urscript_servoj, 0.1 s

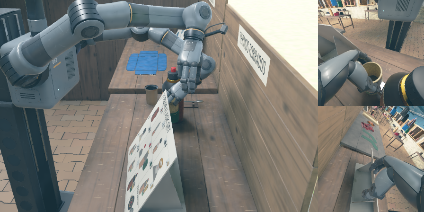R joints 125 31 -116 64 117 -108 144, 638 -140 348, 4 2 -100, -22 -97 -3, 64, tips 16 7 123, 27 87 125, 6 87 125, -13 41 66. L joints 94 36 -121 50 -23 99 84, 526 127 144, -41 32 -86, 53 85 7, 68, tips 17 -4 124, 27 -88 125, 6 -89 124, -14 -43 56. Torso joints 585. Base. Camera 696 -1082 750, -16 88 -46, 98 17 -1
servoj([2.1769, 0.5488, -2.0210, 1.1227, 2.0503, -1.8833, 2.5091]) # right
rq_move(85) # right
set_thumb([0.016, 0.007, 0.123]) # right
set_index([0.027, 0.087, 0.125]) # right
set_middle([0.006, 0.087, 0.125]) # right
set_ring([-0.013, 0.041, 0.066]) # right
servoj([1.6455, 0.6313, -2.1118, 0.8647, -0.3968, 1.7309, 1.4701]) # left
rq_move(74) # left
set_thumb([0.017, -0.004, 0.124]) # left
set_index([0.027, -0.088, 0.125]) # left
set_middle([0.006, -0.089, 0.124]) # left
set_ring([-0.014, -0.043, 0.056]) # left
set_torso([0.585])
set_base([0.000, 0.000, 0.0000])

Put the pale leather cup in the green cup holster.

rq_move(86) # right
set_index([0.027, 0.087, 0.124]) # right
set_ring([-0.013, 0.040, 0.066]) # right
servoj([1.6462, 0.6318, -2.1121, 0.8656, -0.3975, 1.7305, 1.4709]) # left
rq_move(38) # left
set_thumb([0.017, 0.003, 0.124]) # left
set_index([0.028, -0.097, 0.125]) # left
set_middle([0.006, -0.098, 0.124]) # left
set_ring([-0.014, -0.042, 0.061]) # left
set_base([0.000, 0.000, 0.0001])
